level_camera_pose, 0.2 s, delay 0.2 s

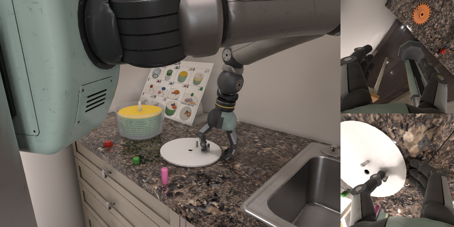R 142 363 718, -14 99 5, 93 15 -32, 57, tips 0 -38 145, 23 36 146, 0 37 146, -23 36 146. L -491 177 913, -2 100 0, 98 2 -20, 109, tips 0 64 145, 23 -63 147, 0 -62 147, -23 -63 147. Base. Camera 386, -1 31 95, 100 2 0
R535591429486599505593515468057t500500500i500500500m500500500r500500500 L377544478498600500598502480109t500500500i500500500m500500500r500500500 B500500500

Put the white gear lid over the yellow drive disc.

R535592429484599506593517468030t500515498i500492500m500491500r500492500 L377544478498600500598502480110m500499500r500499500
